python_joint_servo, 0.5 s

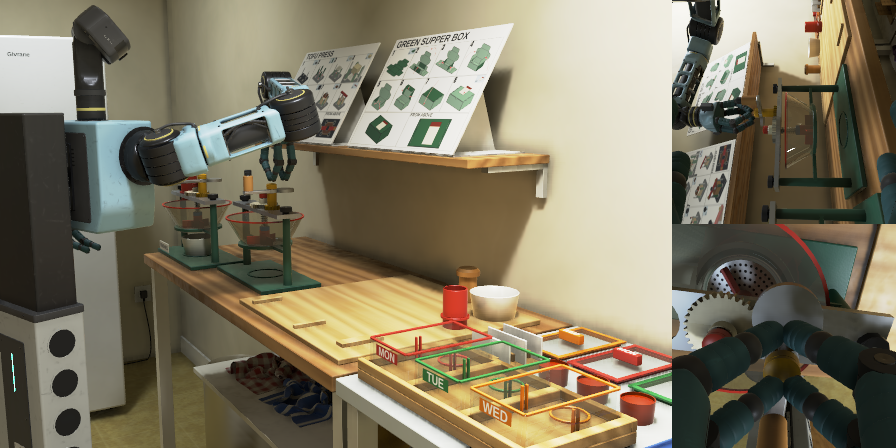R joints 111 40 -90 96 -72 102 -19, 464 -154 274, 0 0 -100, -23 -97 0, 0, tips 18 -7 131, 19 7 131, -19 6 130, -19 -8 130. L joints 72 130 -129 130 -13 76 40, 164 236 155, 21 -98 3, 3 -3 -100, 112, tips 19 66 131, 19 -66 131, -19 -66 131, -19 66 131. Torso joints 717. Base. Camera -824 -1454 448, 75 65 -16, 65 -76 -1
right.servo_j([1.930, 0.702, -1.565, 1.682, -1.264, 1.775, -0.324])
right.gripper.move(0.000)
right.move_thumb(0.018, -0.007, 0.131)
right.move_index(0.019, 0.007, 0.131)
right.move_middle(-0.019, 0.006, 0.130)
right.move_ring(-0.019, -0.008, 0.130)
left.servo_j([1.257, 2.261, -2.244, 2.275, -0.229, 1.330, 0.695])
left.gripper.move(0.112)
left.move_thumb(0.019, 0.066, 0.131)
left.move_index(0.019, -0.066, 0.131)
left.move_middle(-0.019, -0.066, 0.131)
left.move_ring(-0.019, 0.066, 0.131)
torso.move(0.717)
base.move(0.000, 0.000, 0.000)

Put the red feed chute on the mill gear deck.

right.servo_j([1.908, 0.816, -1.509, 1.684, -1.296, 1.849, -0.933])
right.gripper.move(0.031)
right.move_thumb(0.018, -0.024, 0.131)
right.move_index(0.019, 0.024, 0.131)
right.move_middle(-0.019, 0.024, 0.132)
right.move_ring(-0.019, -0.023, 0.131)
